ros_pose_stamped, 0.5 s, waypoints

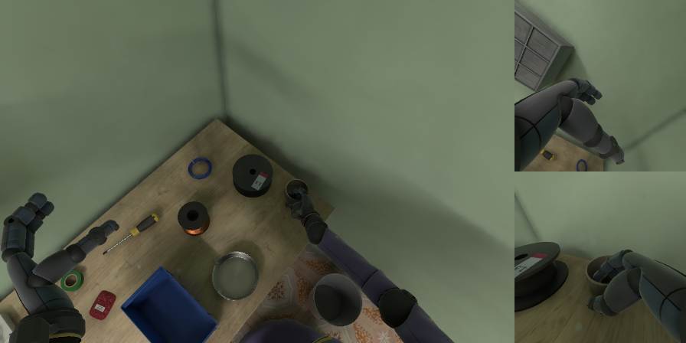R 668 -15 28, 42 57 -71, 81 -59 0, 27, tips 17 20 106, 26 62 107, 7 62 107. L 408 380 674, 91 -37 -19, -37 -93 6, 83, tips 17 11 104, 26 -92 107, 7 -92 107. Camera 270 166 1049, 45 -6 -89, -7 -100 3
right_pose: {position: {x: 0.6681, y: -0.0154, z: 0.0279}, orientation: {x: -0.823, y: -0.421, z: -0.341, w: 0.172}}
right_gripper: {position: 0.0266}
right_thumb: {thumb_x: 0.0168, thumb_y: 0.0196, thumb_z: 0.1056}
right_index: {index_x: 0.0263, index_y: 0.0617, index_z: 0.1066}
right_middle: {middle_x: 0.0072, middle_y: 0.0617, middle_z: 0.1066}
left_pose: {position: {x: 0.4078, y: 0.3802, z: 0.6743}, orientation: {x: 0.761, y: -0.126, z: 0.620, w: 0.141}}
left_gripper: {position: 0.0826}
left_thumb: {thumb_x: 0.0168, thumb_y: 0.0108, thumb_z: 0.1042}
left_index: {index_x: 0.0263, index_y: -0.0918, index_z: 0.1066}
left_middle: {middle_x: 0.0072, middle_y: -0.0918, middle_z: 0.1066}

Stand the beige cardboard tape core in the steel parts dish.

right_pose: {position: {x: 0.6686, y: -0.0160, z: 0.0275}, orientation: {x: -0.823, y: -0.421, z: -0.341, w: 0.172}}
right_gripper: {position: 0.0154}
right_thumb: {thumb_x: 0.0168, thumb_y: 0.0244, thumb_z: 0.1056}
right_index: {index_x: 0.0263, index_y: 0.0563, index_z: 0.1065}
right_middle: {middle_x: 0.0072, middle_y: 0.0563, middle_z: 0.1065}
left_pose: {position: {x: 0.4080, y: 0.3804, z: 0.6741}, orientation: {x: 0.761, y: -0.126, z: 0.620, w: 0.140}}
